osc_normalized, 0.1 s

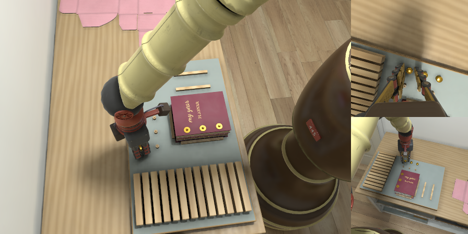R 678 -107 806, 0 1 -100, 15 -99 -1, 27. Base. Camera 670 167 1555, -14 -40 -91, -95 30 1

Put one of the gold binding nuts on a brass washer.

[0.000, 0.000, 0.000, 0.000, 0.000, 0.000, 0.84, 0.000, 0.000, 0.000]
